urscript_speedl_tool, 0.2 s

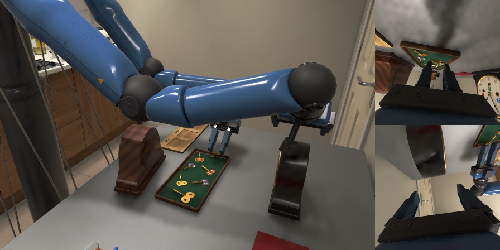R 268 279 582, 30 64 71, -92 -1 39, 94. L 94 446 751, -34 63 -70, 90 0 -43, 29. Base. Camera 493, 0 44 90, 100 0 0

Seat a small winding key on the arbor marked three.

speedl(in_tool([0.023, 0.000, 0.031, 0.00, 0.00, 0.00]), a=5) # right
rq_move(0) # right
speedl(in_tool([-0.031, 0.026, 0.000, -0.27, 0.05, -0.15]), a=5) # left
rq_move(204) # left
set_base([0.000, 0.000, 0.00])
